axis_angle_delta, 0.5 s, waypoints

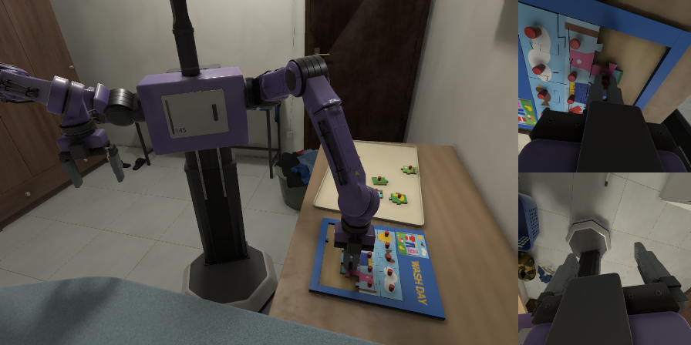R 381 -248 295, 0 0 -100, 0 -100 0, 94. L 556 373 31, 0 0 -100, -38 -93 0, 11. Base. Camera 1068 89 649, -86 9 -50, 15 99 -7

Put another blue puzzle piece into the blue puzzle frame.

right position: 0.0 0.0 0.0
left position: 0.0 0.0 -0.3; rotation: -0.04 -0.96 0.26 0.1; gripper: 3.0
base: 0.0 0.0 0.0
